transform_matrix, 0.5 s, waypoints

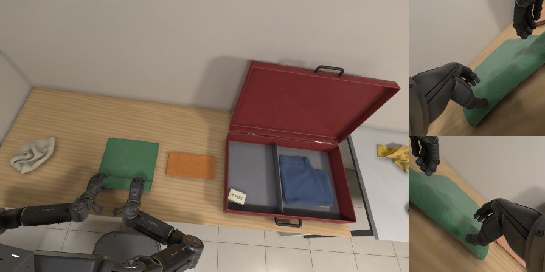R 426 -93 834, 40 4 -92, 91 8 40, 39, tips 12 14 104, 18 65 105, 4 66 105, -11 66 103, -23 68 92. L 426 67 833, 39 -4 -92, -91 9 -40, 40, tips 12 -13 105, 17 -66 105, 4 -65 105, -11 -66 102, -23 -68 92. Base. Camera 180 -328 1965, 45 -7 -89, 7 -99 12
right matrix: -0.090 0.914 0.396 0.426 0.996 0.082 0.036 -0.093 0.000 0.398 -0.917 0.834; gripper: 0.039; thumb: 0.012 0.014 0.104; index: 0.018 0.065 0.105; middle: 0.004 0.066 0.105; ring: -0.011 0.066 0.103; little: -0.023 0.068 0.092
left matrix: -0.101 -0.914 0.393 0.426 -0.995 0.091 -0.044 0.067 0.004 -0.395 -0.918 0.833; gripper: 0.040; thumb: 0.012 -0.013 0.105; index: 0.017 -0.066 0.105; middle: 0.004 -0.065 0.105; ring: -0.011 -0.066 0.102; little: -0.023 -0.068 0.092
base: 0.000 0.000 0.000

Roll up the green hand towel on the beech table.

right matrix: -0.089 0.912 0.401 0.427 0.996 0.081 0.038 -0.092 0.002 0.402 -0.915 0.804; thumb: 0.012 0.013 0.104; index: 0.017 0.065 0.105; middle: 0.004 0.065 0.106; ring: -0.010 0.065 0.103; little: -0.023 0.067 0.092
left matrix: -0.100 -0.911 0.401 0.426 -0.995 0.091 -0.044 0.067 0.003 -0.403 -0.915 0.804
